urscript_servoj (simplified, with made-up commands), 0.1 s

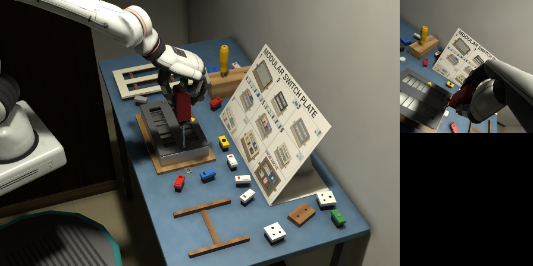R joints 42 -5 117 10 41 -46, 488 -295 256, -2 1 -100, 94 -35 -2, 35, tips 21 36 176, 33 93 178, 8 93 178, -15 61 79, -31 59 72. Torso joints 496. Base. Camera -160 -1231 1155, 45 59 -67, 79 -61 -1
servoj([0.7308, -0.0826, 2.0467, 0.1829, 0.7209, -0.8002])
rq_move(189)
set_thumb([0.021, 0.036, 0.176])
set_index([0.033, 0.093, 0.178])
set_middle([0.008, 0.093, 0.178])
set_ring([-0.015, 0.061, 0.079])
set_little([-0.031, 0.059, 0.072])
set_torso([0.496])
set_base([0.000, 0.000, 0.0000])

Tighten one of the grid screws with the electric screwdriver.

servoj([0.7307, -0.0817, 2.0562, 0.1927, 0.7089, -0.8039])
rq_move(216)
set_thumb([0.025, 0.079, 0.161])
set_index([0.030, 0.071, 0.171])
set_middle([0.008, 0.072, 0.169])
set_ring([-0.015, 0.062, 0.079])
set_little([-0.030, 0.059, 0.073])
